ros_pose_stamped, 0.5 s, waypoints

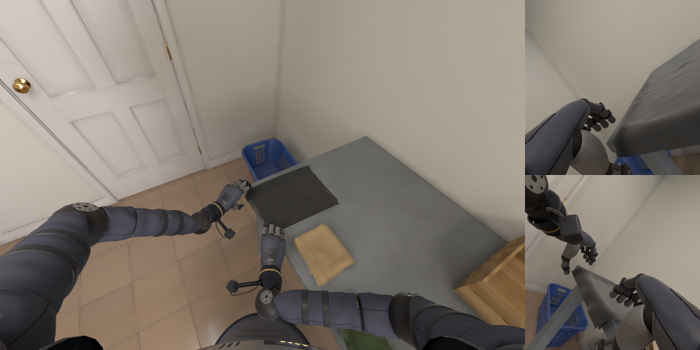R 418 -18 20, 63 -5 -78, 77 -6 63, 66, tips 15 6 125, 21 88 125, 4 87 125, -13 88 121, -27 88 109. L 593 69 18, 51 -39 -76, -62 45 -65, 66, tips 15 -6 124, 21 -87 125, 4 -88 125, -12 -88 122, -27 -90 109. Base. Head 0 50. Camera 128 0 713, 64 0 -77, 0 -100 0
right_pose: {position: {x: 0.4179, y: -0.0179, z: 0.0199}, orientation: {x: 0.692, y: 0.640, z: 0.227, w: 0.245}}
right_gripper: {position: 0.0662}
right_thumb: {thumb_x: 0.0147, thumb_y: 0.0063, thumb_z: 0.1245}
right_index: {index_x: 0.0213, index_y: 0.0877, index_z: 0.1252}
right_middle: {middle_x: 0.0036, middle_y: 0.0874, middle_z: 0.1251}
right_ring: {ring_x: -0.0129, ring_y: 0.0883, ring_z: 0.1214}
right_little: {little_x: -0.0269, little_y: 0.0882, little_z: 0.1094}
left_pose: {position: {x: 0.5935, y: 0.0685, z: 0.0183}, orientation: {x: -0.422, y: 0.839, z: -0.308, w: 0.151}}
left_gripper: {position: 0.0662}
left_thumb: {thumb_x: 0.0152, thumb_y: -0.0063, thumb_z: 0.1240}
left_index: {index_x: 0.0215, index_y: -0.0874, index_z: 0.1250}
left_middle: {middle_x: 0.0037, middle_y: -0.0876, middle_z: 0.1249}
left_ring: {ring_x: -0.0124, ring_y: -0.0882, ring_z: 0.1216}
left_little: {little_x: -0.0275, little_y: -0.0898, little_z: 0.1088}
base: {forward: 0.0000, left: 0.0000, turn_left: 0.000}
head: {pan: 0.001, tilt: 0.873}

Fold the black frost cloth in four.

right_pose: {position: {x: 0.4610, y: -0.0288, z: -0.0066}, orientation: {x: 0.680, y: 0.628, z: 0.258, w: 0.278}}
right_gripper: {position: 0.0694}
right_thumb: {thumb_x: 0.0147, thumb_y: 0.0052, thumb_z: 0.1245}
right_index: {index_x: 0.0213, index_y: 0.0888, index_z: 0.1252}
right_middle: {middle_x: 0.0036, middle_y: 0.0885, middle_z: 0.1251}
right_ring: {ring_x: -0.0129, ring_y: 0.0894, ring_z: 0.1214}
right_little: {little_x: -0.0276, little_y: 0.0913, little_z: 0.1087}
left_pose: {position: {x: 0.6187, y: 0.0449, z: -0.0071}, orientation: {x: -0.415, y: 0.822, z: -0.348, w: 0.176}}
left_gripper: {position: 0.0694}
left_thumb: {thumb_x: 0.0152, thumb_y: -0.0046, thumb_z: 0.1240}
left_index: {index_x: 0.0215, index_y: -0.0883, index_z: 0.1250}
left_middle: {middle_x: 0.0037, middle_y: -0.0887, middle_z: 0.1249}
left_ring: {ring_x: -0.0123, ring_y: -0.0898, ring_z: 0.1216}
left_little: {little_x: -0.0275, little_y: -0.0894, little_z: 0.1094}
base: {forward: 0.0001, left: 0.0000, turn_left: 0.000}
